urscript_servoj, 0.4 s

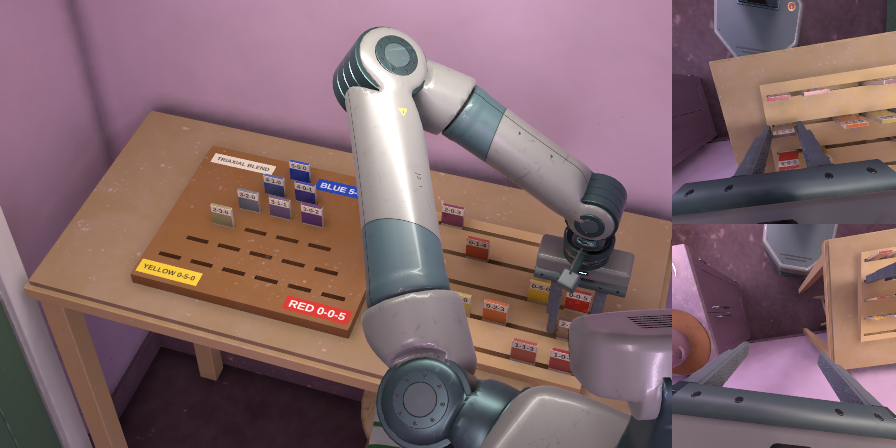R joints 103 11 -85 70 -81 102 -120, 681 -21 241, 0 0 -100, 0 100 0, 128. L joints -58 137 47 130 96 -60 93, 468 234 62, 0 0 -100, -28 96 0, 46. Torso joints 634. Base. Camera -500 -86 1316, 54 43 -72, 59 -81 -3
servoj([1.7989, 0.1963, -1.4767, 1.2218, -1.4072, 1.7753, -2.0884]) # right
rq_move(0) # right
servoj([-1.0146, 2.3959, 0.8197, 2.2645, 1.6761, -1.0541, 1.6264]) # left
rq_move(163) # left
set_torso([0.634])
set_base([0.000, 0.000, 0.0000])

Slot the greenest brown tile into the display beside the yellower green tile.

servoj([1.7990, 0.1958, -1.4768, 1.2208, -1.4072, 1.7753, -2.0889]) # right
servoj([-1.0143, 2.3948, 0.8202, 2.2626, 1.6798, -1.0545, 1.6221]) # left
rq_move(197) # left
set_base([0.000, 0.000, 0.0001])
